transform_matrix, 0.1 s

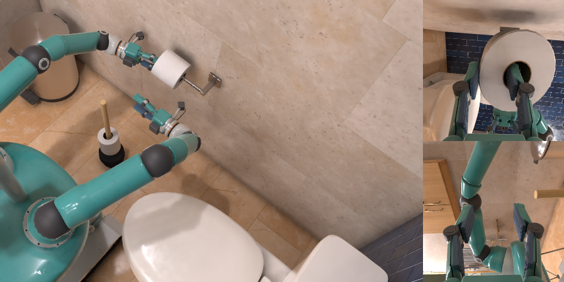R 537 -87 624, 0 100 0, -1 0 -100, 53. L 723 -29 587, 29 -95 -9, 4 -8 100, 37. Camera -72 -659 2061, 41 18 -89, 60 -79 12
right matrix: 1.000 -0.006 0.004 0.537 -0.004 -0.005 1.000 -0.087 -0.006 -1.000 -0.005 0.624; gripper: 0.053
left matrix: 0.955 0.037 0.294 0.723 0.296 -0.082 -0.952 -0.029 -0.011 0.996 -0.089 0.587; gripper: 0.037

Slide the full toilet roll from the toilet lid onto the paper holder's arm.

right matrix: 1.000 -0.006 0.004 0.536 -0.004 -0.005 1.000 -0.087 -0.006 -1.000 -0.005 0.624
left matrix: 0.957 0.037 0.289 0.723 0.291 -0.084 -0.953 -0.031 -0.011 0.996 -0.091 0.586; gripper: 0.057
